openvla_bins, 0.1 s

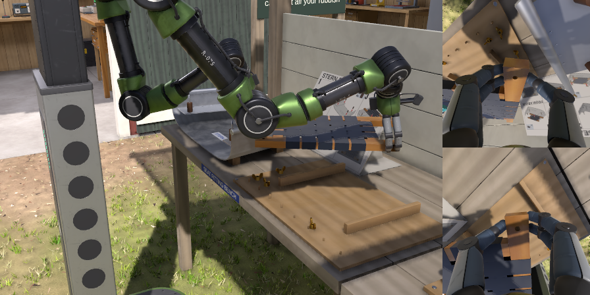R 459 -12 1239, 19 93 32, -15 35 -92, 30, tips 0 -22 144, 12 25 146, -12 25 146. L 118 -100 1480, 36 89 28, 15 -36 92, 30, tips 0 22 144, 12 -25 146, -12 -25 146. Base. Camera 1401, -2 -93 -36

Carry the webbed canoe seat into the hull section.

128 127 132 127 124 127 30 128 128 128 128 128 128 128 128 128 125 128 127 128 124 127 30 128 128 128 128 128 128 128 128 128 128 128 128
